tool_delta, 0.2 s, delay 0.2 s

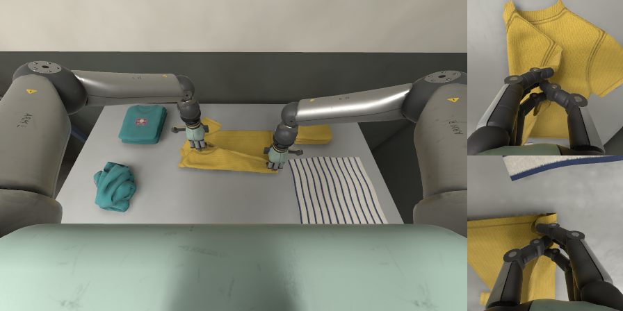R 180 697 352, 1 100 0, -2 0 -100, 0, tips 0 1 140, 23 -5 142, 0 15 149, -23 -3 142. L -155 662 436, 1 100 0, 1 0 100, 0, tips 0 -1 140, 23 4 141, 0 -15 148, -23 3 142. Base. Head 0 60. Camera 1548, 0 87 49, 100 0 0

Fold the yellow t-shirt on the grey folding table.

R501496515500500500500t500513492i500501499m500479492r500499498 L500513538500500500500t500487492i500500500m500519492r500502499 B500500500 E500499
